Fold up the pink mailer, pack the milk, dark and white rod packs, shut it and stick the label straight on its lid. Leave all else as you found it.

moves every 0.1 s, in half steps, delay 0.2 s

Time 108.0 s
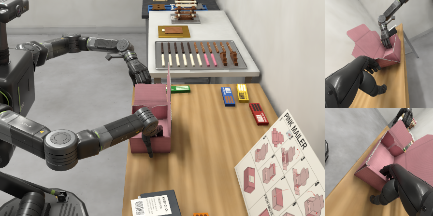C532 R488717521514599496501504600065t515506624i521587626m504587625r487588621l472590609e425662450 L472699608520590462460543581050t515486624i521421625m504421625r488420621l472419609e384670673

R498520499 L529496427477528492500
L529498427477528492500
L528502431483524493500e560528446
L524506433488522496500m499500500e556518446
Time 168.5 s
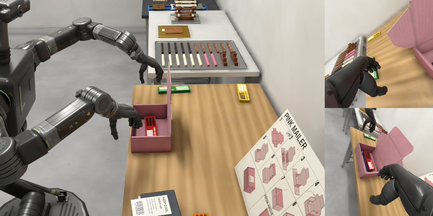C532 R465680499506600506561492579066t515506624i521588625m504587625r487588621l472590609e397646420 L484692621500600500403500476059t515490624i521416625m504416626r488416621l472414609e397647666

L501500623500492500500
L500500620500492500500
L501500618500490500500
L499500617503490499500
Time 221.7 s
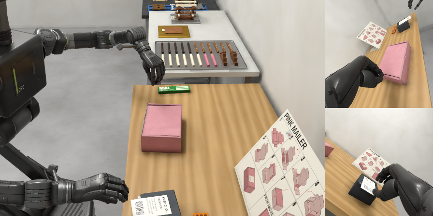C532 R467689430567573515571431516026t515526625i521567626m504568626r487568622l473570609e345683437 L488679588513598484440521577000t515458624i522448626m504450625r488449622l472447609e422663672

R513564505505504473500
R516558504505506473500
R521544507503504481500
R528528508502504488500
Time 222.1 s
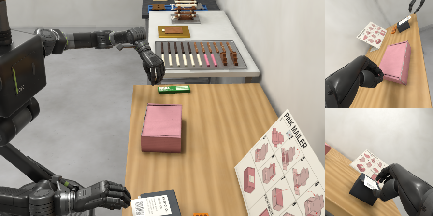C532 R470698431577562516560421512026t515526625i521567626m504568626r487568622l473570609e348696446 L488679588513598484440521577000t515458624i522448626m504450625r488449622l472447609e422663672

R532510508
R532502508
R520498506
hold
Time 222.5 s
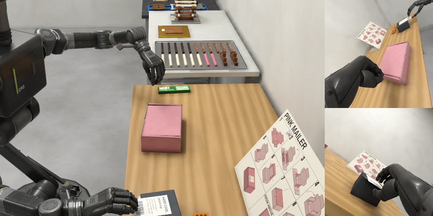C532 R477702432581557515556418510026t515526625i521567626m504568626r487568622l473570609e355701452 L488679588513598484440521577000t515458624i522448626m504450625r488449622l472447609e422663672

hold
R498496499
hold
hold
R499498502t500506500i500494500m500494500r500495500l500495500
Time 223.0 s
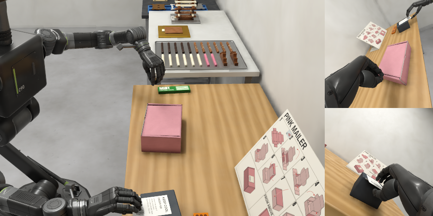C532 R477702432581557515556418510026t515526625i521567626m504568626r487568622l473570609e356700452 L488679588513598484440521577000t515458624i522448626m504450625r488449622l472447609e422663672

hold
Rt500506500i500494500m500494500r500495500l500495500 Lt501497499i499504499
Rt500506500i500494500m500494500r500495500l500495500
Rt500505500i500494500m500494500r500495500l500495500
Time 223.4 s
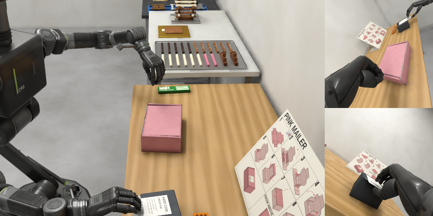C532 R478702432581557515556418510014t515532625i521561626m504561626r487563622l473564609e356700452 L488679588513598484440521577000t515458624i521448626m504450625r488449622l472447609e422663672

Rt500505500i500494500m500494500r500495500l500495500 Li500503499
Rt500506499i500493499m500494499r500495500l500495500
Rt500506499i500494499m500494499r500495500l500495500
Rt500505500i500498500m500498500r500494500l500495500 Lt500497499
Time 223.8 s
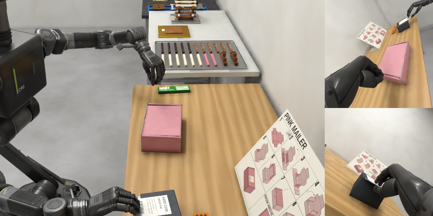C532 R478702432581557515556418510001t515538625i521554626m504555626r487557622l473558609e356700452 L488679588513598484440521577000t515458624i522448626m504450625r488449622l472447609e422663672

Rt500506498i499496499m500498499r500493500l500493500
Rt502520491i499489495m500494496r500494500l500494500
Rt504532483i498481491m500490494r501495498
Rt505535480i498480490m501489494r502493497
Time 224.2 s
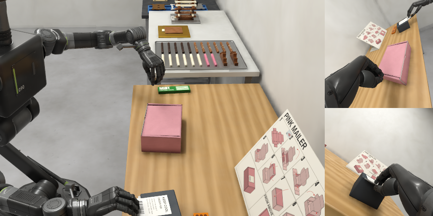C532 R478701432581557515556418511000t515540624i521553626m504554625r487552623l472551609e357700453 L488679588513598484440521577000t514458624i522448626m504450625r488449622l472447609e422663672

R497500501t505534481i497480490r502492496
R497494501t504533482r501493497
R497484501e492488485
R496474500e491484482
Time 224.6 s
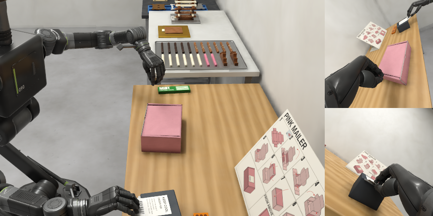C532 R478701432581557515556418511000t515542623i522552625m505553625r487551622l473550609e357700452 L488679588513598484440521577000t514458624i522448626m504450625r488449622l472447609e422663672

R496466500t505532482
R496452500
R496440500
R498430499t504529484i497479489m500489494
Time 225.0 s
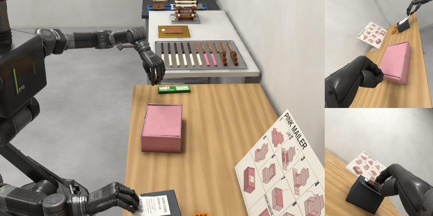C532 R478694432581557515556418511000t515545622i522553626m505553625r488546620l473550609e355697449 L488679588513598484440521577000t514458624i522448626m504450625r488449622l472447609e422663672

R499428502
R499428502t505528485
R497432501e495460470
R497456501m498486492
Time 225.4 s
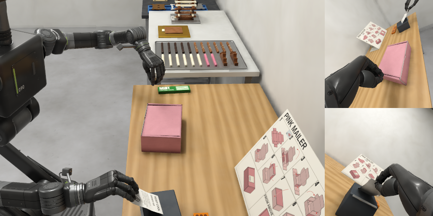C532 R478682432581557515556418510000t513545622i522552625m507554626r488545619l473550609e354691444 L488679588513598484440521577000t514458624i522448626m504450625r488449622l472447609e422663672

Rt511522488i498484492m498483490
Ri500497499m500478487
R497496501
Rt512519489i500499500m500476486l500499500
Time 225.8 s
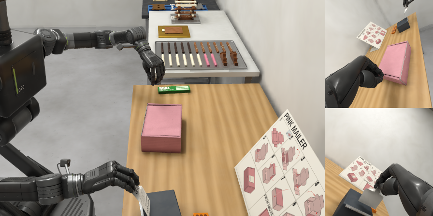C532 R478677432581557515556418510000t510552619i520539620m505558627r488544619l473550609e354687441 L488679588513598484440521577000t514458624i522448626m504450625r488449622l472447609e422663672

R501496523 L512502486503496504500
R511496565500504500500 L536512462507488513500
R517496588500506500500t512518490 L549518447509484518500
R515496578 L542514454508484515500
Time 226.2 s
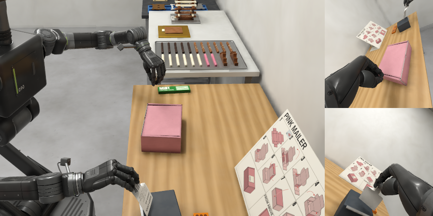C532 R478677437581557514557418510000t511553619i521541621m504557627r488544619l473549609e353687441 L491680585510598486437517576000t514458624i522448626m504450625r488449622l472447609e426664668

R507496556500504500500 L530508469506488510500
R503496549500502500500t513518490m501476485e501480489 L522506475505490507500
R503492549e510518512 L521506477505492507500
R508496557e524566544 L527508471506490510500
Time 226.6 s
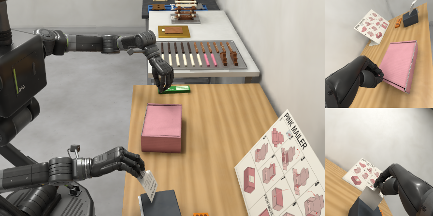C532 R481676449581558511557418509000t511553619i521541621m504557627r488544619l473549609e352680437 L498683578502600491430508571000t514458624i522448626m504450625r488449622l472447609e434664656

R514498575500504500500t514518490m502475484e540598578 L543516457508486515500
R517498600500508500500e553610605 L551518446509482518500
R520496612500510500500e559602620 L536514462507488513500
R520494617500510500500e560582622 L515502485
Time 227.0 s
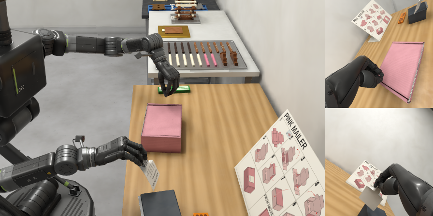C532 R483676464581558511557418507000t511553619i521541621m503557627r488544619l473549609e358696450 L505686570492600495424497565000t514458624i522448626m504450625r488449622l472447609e441662643

R518492620498508499500t515518490m503474483
R518492620498508499500
R520494619498508499500e547534611
R523498619500508500500e543518590
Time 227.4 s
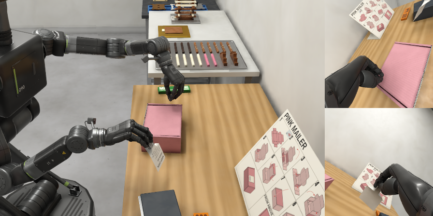C532 R487675486582557506557418504000t511553620i521541621m503557627r488544619l473549609e369710473 L507687568490599497422495563000t514458624i522448626m504450625r488449622l472447609e442661639

R521496618500508500500e538506570
R520494617500508500500e539498559
R520494617498508499500e539492555
R519494619498506499500e541486551
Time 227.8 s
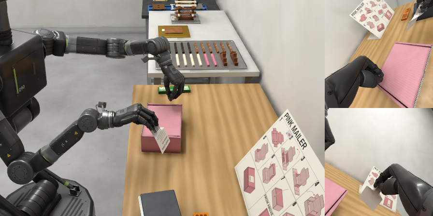C532 R491675509582558502558418500000t511553620i521541621m503557627r488544619l473549609e377712489 L507687568490599496422495563000t514458624i522448626m504450625r488449622l472447609e442662639

R520496617500506500500e544478546
R520494617500506500500e548472541
R520494617500508500500e554464540
R516494606500508500500e551462536
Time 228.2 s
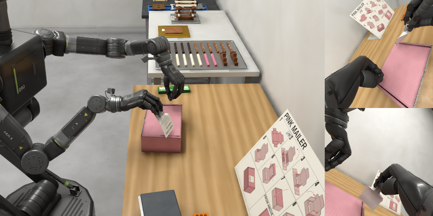C532 R496675532582558498558418498000t511553620i521541621m503557627r488544619l473549609e385709498 L507687568490599496422495563000t514458624i522448626m504450625r488449622l472447609e442661639

R510496566e533472522
R502496526e514486507
hold
hold
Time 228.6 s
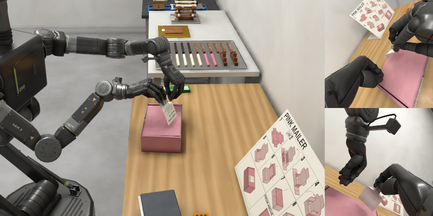C532 R498674547582558495558418496000t511553620i521541621m503557627r488544619l473549609e392703503 L507687568490599496422495563000t514458624i522448626m504450625r488449622l472447609e442661639

hold
hold
hold
R497500496
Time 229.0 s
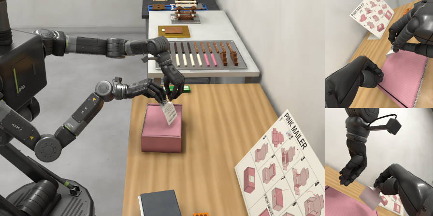C532 R498674546581558495558418496000t511553620i521541621m503557627r488544619l473549609e392703503 L507687568490599496422495563000t514458624i522448626m504450625r488449622l472447609e442661639

hold
Rt516518490i499497499
R498496499
hold
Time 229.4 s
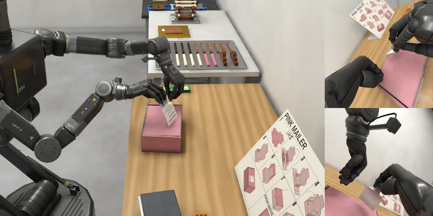C532 R498675546581558495558418496000t512553620i521542622m503557627r488544619l473549609e392703503 L507687568490599496422495563000t514458624i522448626m504450625r488449622l472447609e442661639

hold
R496510498e498502490
R493530496e494504477
R487544495t516518489i498495497e485510472
